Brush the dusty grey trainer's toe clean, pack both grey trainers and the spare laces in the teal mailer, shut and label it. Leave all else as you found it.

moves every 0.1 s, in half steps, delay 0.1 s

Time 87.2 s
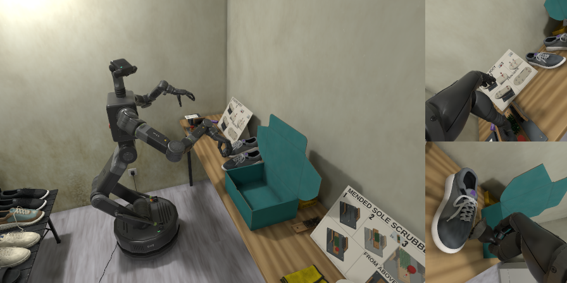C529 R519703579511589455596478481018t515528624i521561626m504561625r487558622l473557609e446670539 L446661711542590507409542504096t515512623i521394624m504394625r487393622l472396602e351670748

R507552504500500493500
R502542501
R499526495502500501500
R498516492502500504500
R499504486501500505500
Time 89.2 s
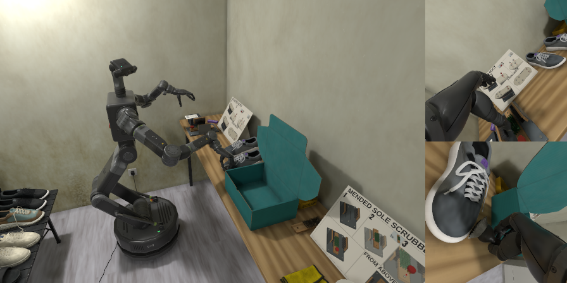C529 R519719566499591458598493482018t516528624i520561626m504560625r488557621l473557609e442673533 L446660711542590507409542504096t515512623i521394624m504394625r487393622l472396602e350670748

R496500484
R494488490
R492460514500500496500
R491434539500500493500e517482510
R490422552498500492500
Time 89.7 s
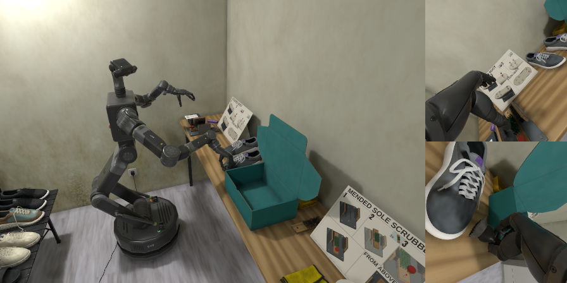C529 R518715565501591458598491482018t516528624i520561626m504560625r488557621l473557609e441672530 L446660711542590507409542504096t515512623i521394624m504394625r487393622l472396602e351670748

R489418554498502492500
R488420553498502492500t500527490
R489426547498502492500
R492452530
R497480510
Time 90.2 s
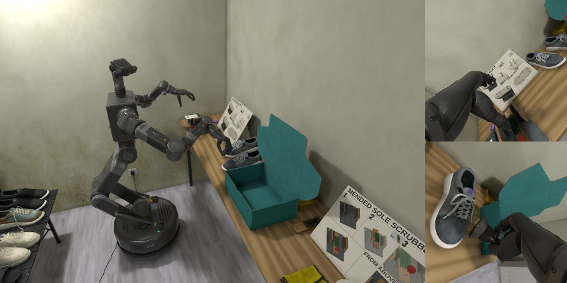C529 R516695578507590456597483481018t516528624i520561626m504560625r488557621l473557609e447668537 L446660711542590507409542504096t515512623i521394624m504394625r487393622l472396602e351670748

hold
hold
R504484472505492503500
R511468446511484504500t499527491
R512460431513480505500e473466427
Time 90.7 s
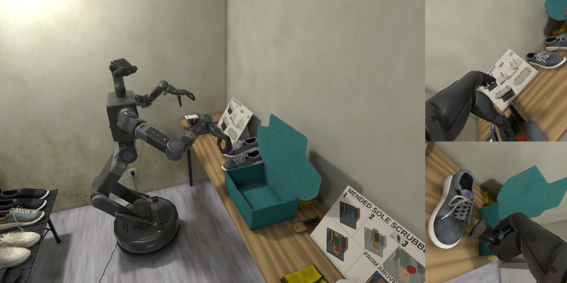C529 R518691574507591460598486486018t516528624i520561626m504560625r488557621l473557609e445665532 L446661711542590507409542504096t515512623i521394624m504394625r487393622l472396602e351670748

R510462434513482505500
R508474458508490502500
R503490488
hold
R499496502500500500500
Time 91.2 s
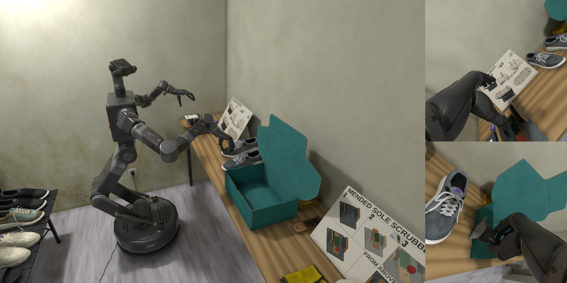C529 R519687565508594466599489494018t516527624i520561626m504560625r488557621l473557609e442661524 L446660711542590507409542504096t515512623i521394624m504394625r487393622l472396602e351670748

hold
hold
B501495500
B503487500
B505477499
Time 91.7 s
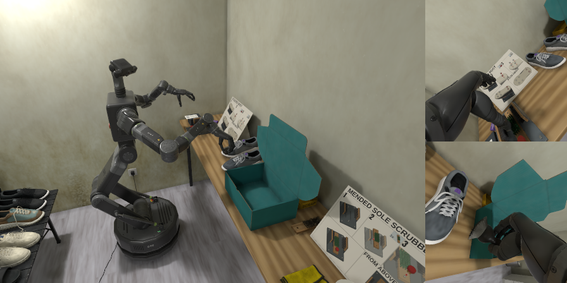C529 R520686565508593465599489494018t516527624i520561626m504560625r488557621l473557609e442661523 L446661710542590507409542503096t515512623i521394624m504394625r487393622l472396602e351670747

R504504493 B508468499
B510459499
B511452499
B512447498
B513443498
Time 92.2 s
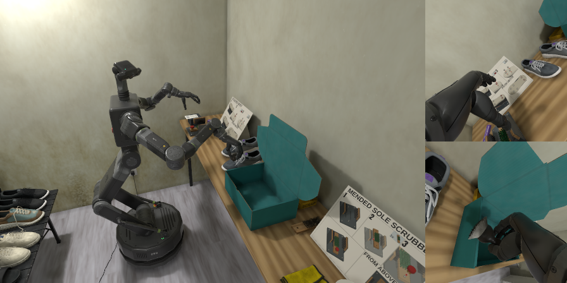C529 R532687545508594466599489493018t516527624i520561626m504560625r488557621l473557609e452661506 L459660691542590507409542504096t515512623i521394624m504394625r487393622l472396602e362670731

B514440498
B514438498
B514438498
B514438498
B514442499
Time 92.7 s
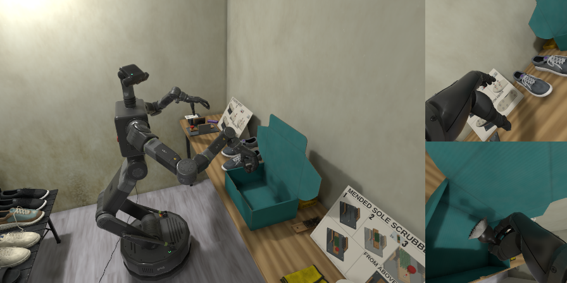C529 R552687512508594466599489492018t516527624i520561626m504560625r488557621l473557609e473661471 L480660658542590507409542505096t515512623i521394624m504394625r487393622l472396602e385670697

B513446499
B512451498
B510458498
B508466499
Rt498527490m500494498r500498499 B505474500
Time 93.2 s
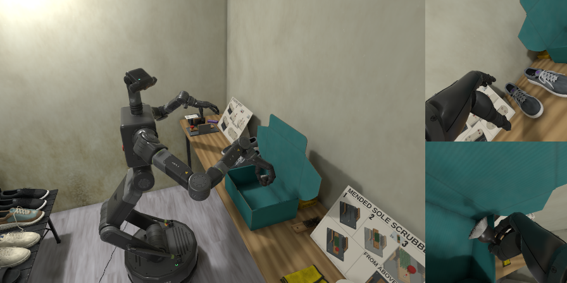C529 R565687490507594466599489492018t516527624i520561626m504560625r488557621l473557609e485661452 L494660636542590507409542505096t515512623i521394624m504394625r487393622l472396602e397670678

B503484500
B502493500
hold
hold
hold
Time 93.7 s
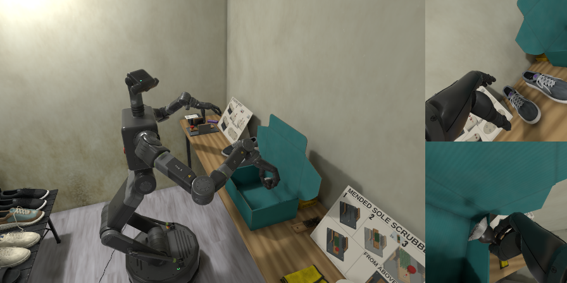C529 R567686486508594466599489492018t514528624i520561626m504561625r487558621l473557609e489661445 L497661632542590507409542505096t515512623i521394624m504394625r487393622l472396602e401669671

hold
hold
Rt501527490m500493497
hold
hold
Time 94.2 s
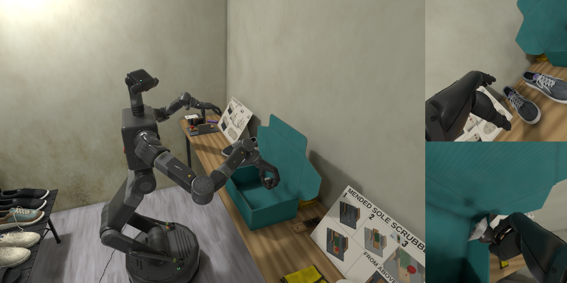C529 R567687485508594466599489492018t514528624i520561626m504561625r487558621l473557609e489661445 L497660632542590507409542505096t515512623i521394624m504394625r487393622l472396602e402670671

R511484458503496502500
R522472414507490504500
R528472389510486503500
R527484391510484503500
R526502392511482504500
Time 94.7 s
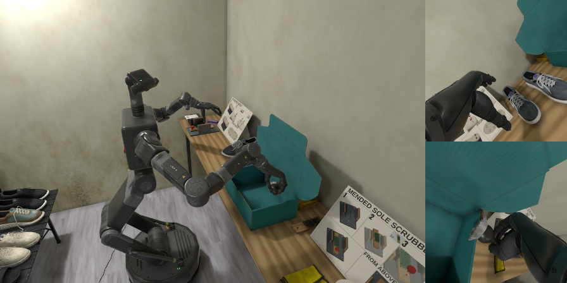C529 R572683468507595471600492499018t514528624i520561626m504561625r487558621l473557609e484657437 L497660632542590507409542505096t515512623i521394624m504394625r487393622l472396602e402670671

R524522398515480506500
R519548412516478505500
R513572429516478505500
R507590453515478506500
R501602475513480505500
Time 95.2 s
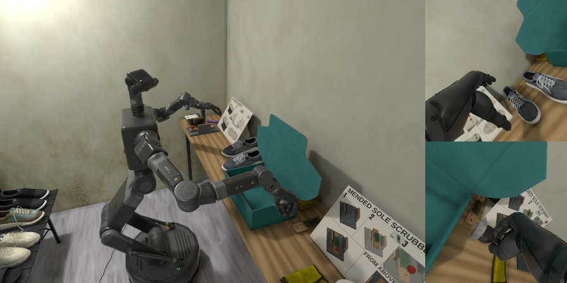C529 R578695445506599485598497517018t514528624i520561626m504561625r487558621l473557609e476654429 L497660632542590507409542505096t515512623i521394624m504394625r487393622l472396602e402670671

R494604499511484504500e496526507
R488602512510486503500
R490586517506490501500
R491570516504494500500
R495552509502496501500t502527490
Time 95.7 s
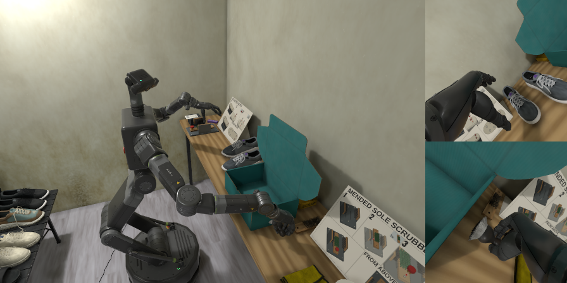C529 R576722446504600495595498530018t514528624i520561626m504561625r487558621l473557609e475662431 L497660632542590507409542505096t515512623i521394624m504394625r487393622l472396602e402670671

R495542504t501521494i500487496m500495498r500498499
R498534503t500507499i500496499m500498500r500499500
R499528502t499499500i500501500m500501500r500501500
R499516502t500499500m500501500r500502500l500502500
Rt500499500i500502500m500502500r500502500l500503500
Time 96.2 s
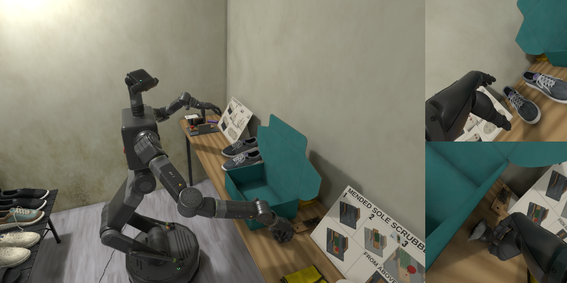C529 R576732447503600496595498531021t514525625i520562626m504562626r487559621l473557609e476668435 L497660632542590507409542505096t515512623i521394624m504394625r487393622l472396602e402670671

Rt500499500i500502500m500503500r500503500l500504500
Rt500496499i500507499m500506499r500507500l500507500
Rt500492499i500511499m500511499r500511500l500515500
Rt500491500i500513500m500513500r501512500l500515500
Rt500494500i500508500r500511500l500513500
